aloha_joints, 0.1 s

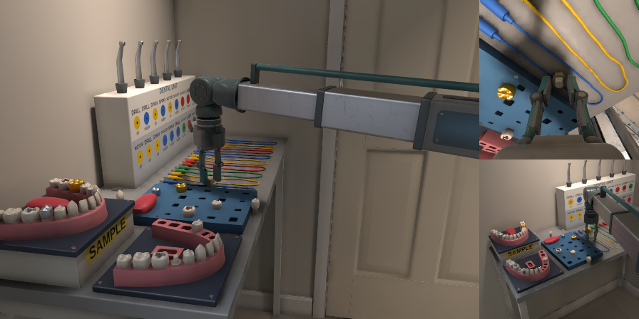R joints 20 93 174 175 0 -93 25, 811 -275 888, 0 0 -100, -71 -71 0, 28. Torso joints 584. Base. Camera 538 674 1241, 19 -94 -30, -98 -20 -1
[0.347, 1.623, 0.174, 0.175, 0.000, -1.620, 0.441, 0.29, 0.584, 0.000, 0.000, 0.000]

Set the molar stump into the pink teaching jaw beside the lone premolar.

[0.347, 1.622, 0.174, 0.175, 0.000, -1.619, 0.441, 0.12, 0.584, 0.000, 0.000, 0.000]
